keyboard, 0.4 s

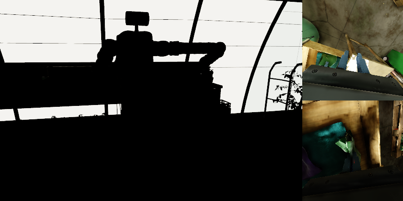R 135 512 1579, 28 96 5, 94 -28 17, 3. L 419 283 1596, 3 98 -22, 46 -21 -86, 26. Base. Camera 1282, 0 23 97, 100 -1 0

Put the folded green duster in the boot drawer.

R> a22 f17 s5 i1 l6 x3
